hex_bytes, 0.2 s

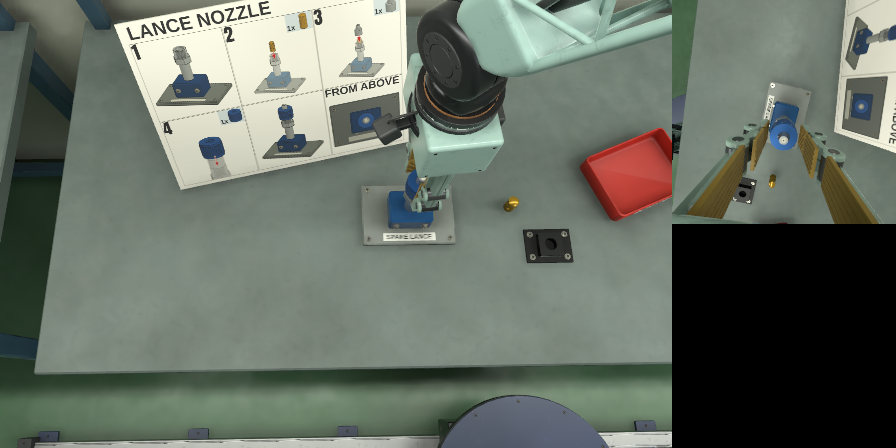R 126 733 292, 0 100 0, -12 0 99, 50. Camera 894, 0 96 30, 100 0 0

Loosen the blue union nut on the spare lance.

801800800800800800B68
